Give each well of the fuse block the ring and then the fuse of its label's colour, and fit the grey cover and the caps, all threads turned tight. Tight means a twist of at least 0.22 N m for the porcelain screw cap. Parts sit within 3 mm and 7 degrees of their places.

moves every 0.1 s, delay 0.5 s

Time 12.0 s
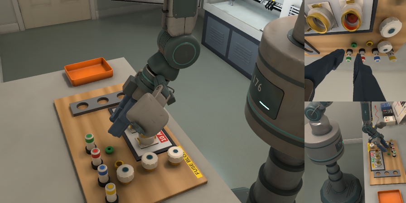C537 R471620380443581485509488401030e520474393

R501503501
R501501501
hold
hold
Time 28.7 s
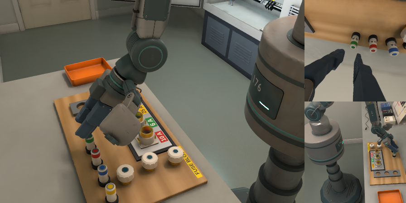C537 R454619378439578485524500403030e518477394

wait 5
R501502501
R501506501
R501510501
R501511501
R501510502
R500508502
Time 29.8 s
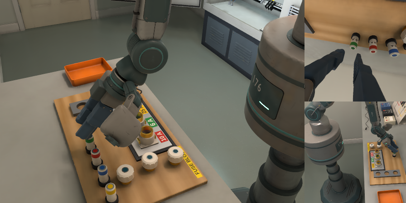C537 R454619378439578485524500403030e518477394

R500505502
hold
R501499501
hold
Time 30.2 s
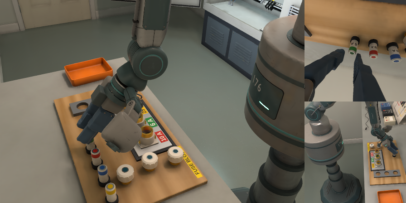C537 R454624379439578485524500403030e516481394

hold
hold
R501499500500500500487
hold
hold
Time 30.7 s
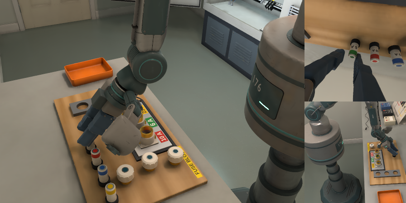C537 R454626379439578485524500403030e515483394

hold
hold
R501498501500500500496
hold
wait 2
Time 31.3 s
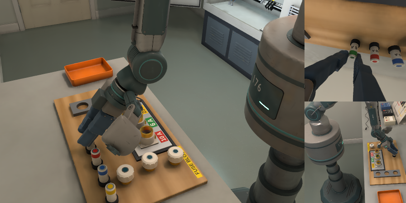C537 R454626379439578485524500403020e515483394

R501493500
R502487501
R508478506500501500500
R515473512500502500500
R524470519500503500500
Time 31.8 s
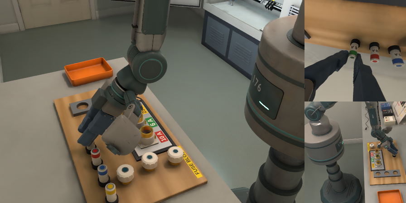C537 R454626379440578485524500403020e515483394

R533472526500504500500
R540479531500504500500
R542487533500505500500
R538494530500505500500
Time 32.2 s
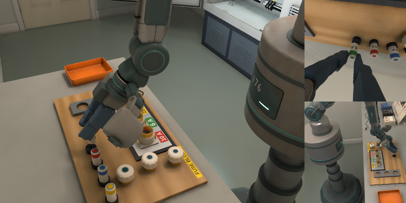C537 R455620381439578486523500403020e517479395

R532498526500505500500
R523501518501504500500
R514503511
R507505504
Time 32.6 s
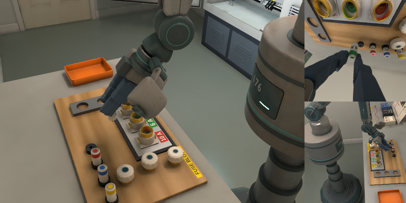C537 R472610393438578489518500402020e525466402

R503505501
R501504500
R501502500
R501501500
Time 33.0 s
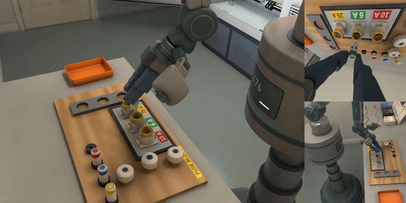C537 R481610401438578492512500401020e525465406

hold
hold
hold
hold
